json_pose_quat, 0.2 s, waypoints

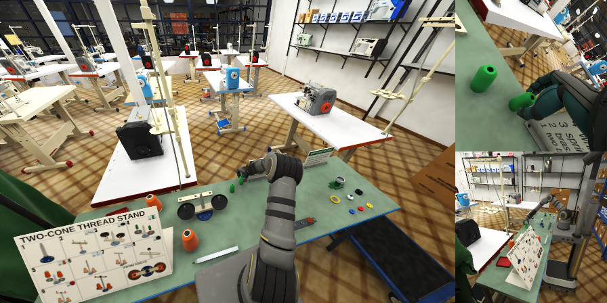R 556 -170 48, 0 0 -100, 98 21 0, 33, tips 13 15 104, 17 61 105, 4 61 105. Base. Camera 19 128 775, 71 -27 -64, -36 -93 0
{"arm": {"position": [0.556, -0.170, 0.048], "rotation": [0.000, -0.630, -0.777, 0.001], "gripper": 0.033, "thumb": [0.013, 0.015, 0.104], "index": [0.017, 0.061, 0.105], "middle": [0.004, 0.061, 0.105]}, "base": [0.000, 0.000, 0.000]}

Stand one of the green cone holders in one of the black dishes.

{"arm": {"position": [0.557, -0.170, 0.048], "gripper": 0.020, "thumb": [0.013, 0.021, 0.105], "index": [0.017, 0.053, 0.105], "middle": [0.004, 0.053, 0.105]}, "base": [0.000, -0.001, 0.000]}
